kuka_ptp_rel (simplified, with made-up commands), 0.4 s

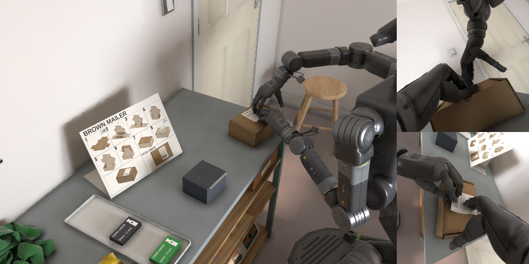R joints 91 19 -87 85 88 -59 -5, 512 45 876, -2 -9 -100, 33 94 -9, 96, tips 15 -13 123, 21 106 124, 3 110 124, -12 107 121, -28 103 103. L joints -8 -2 -15 126 -29 -16 29, 477 105 876, 86 -16 -48, -50 -6 -87, 0, tips 15 -39 124, 21 -49 125, 4 -52 124, -12 -54 121, -28 -49 109. Torso joints 226. Base. Camera -429 1224 1831, 62 -52 -59, -64 -77 0

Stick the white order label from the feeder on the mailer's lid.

R: PTP_REL {A1 0.00, A2 0.04, A3 0.00, A4 0.19, A5 -0.09, A6 0.00, A7 0.17}
R: SET_middle({middle_x 1.0, middle_y -2.8, middle_z 0.6})
L: SET_thumb({thumb_x 0.6, thumb_y 2.0, thumb_z 0.7})
